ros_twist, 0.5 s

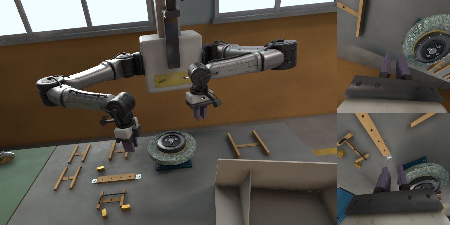R 473 -237 134, 0 1 -100, -93 37 1, 20. L 400 50 180, 0 1 -100, 21 -98 0, 16. Base. Camera 1127 -141 627, -87 8 -49, 14 99 -9

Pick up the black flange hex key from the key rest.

right_twist: {linear: {x: 0.065, y: -0.047, z: -0.036}, angular: {x: -0.01, y: 0.00, z: -1.65}}
right_gripper: {position: 0.020}
left_twist: {linear: {x: 0.000, y: 0.000, z: 0.000}, angular: {x: 0.00, y: 0.00, z: 0.00}}
left_gripper: {position: 0.016}
cmd_vel: {linear: {x: 0.000, y: 0.000}, angular: {z: 0.000}}
